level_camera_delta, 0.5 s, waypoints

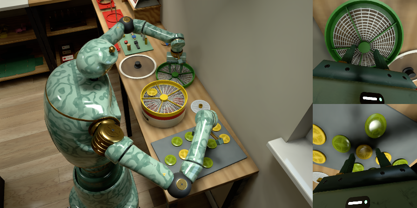R 204 1056 673, 0 100 1, -52 1 -85, 61. L 113 1049 1207, 0 100 -1, -100 0 5, 54. Base. Camera 1107, 0 75 67, 100 0 0

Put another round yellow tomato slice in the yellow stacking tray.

R496520508 L500500500 B500500500
